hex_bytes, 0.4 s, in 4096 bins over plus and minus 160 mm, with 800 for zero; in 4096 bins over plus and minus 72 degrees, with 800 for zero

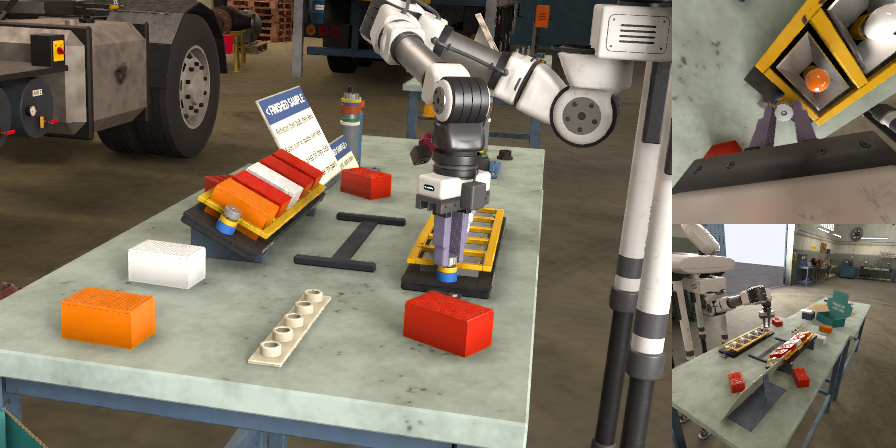R 179 372 1272, 0 100 0, 71 0 70, 24. Base. Camera 427, 1 25 97, 100 -4 0

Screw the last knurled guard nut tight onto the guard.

8008008008008007FBA8D800800800
